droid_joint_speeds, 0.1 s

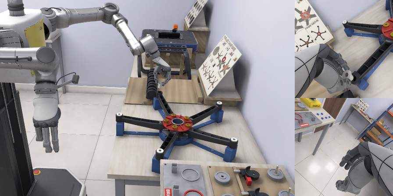R joints 103 122 -106 124 -115 90 -79, 365 -580 1091, 0 0 -100, 17 -99 0, 38, tips 14 24 134, 26 77 136, 7 78 135, -11 44 71. L joints 77 59 -93 102 58 -50 75, 709 220 945, -15 -8 -99, -99 1 15, 17, tips 16 -33 134, 26 -67 135, 7 -65 135, -11 -47 60. Torso joints 763. Base. Camera 640 -1289 1620, 0 89 -46, 100 2 4

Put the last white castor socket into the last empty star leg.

[0.00, 0.00, 0.00, 0.00, 0.00, 0.00, 0.00, 0.64, 0.000, 0.000, 0.000, 0.000, 0.000, 0.000, 0.000, 0.000, 0.000, 0.000, 0.000, 0.000, 0.00, -0.02, 0.00, -0.02, 0.00, 0.00, 0.00, 0.98, 0.000, 0.000, 0.000, 0.000, 0.000, 0.000, 0.000, 0.000, 0.000, 0.000, 0.000, 0.000, 0.001, 0.000, 0.000, 0.00]
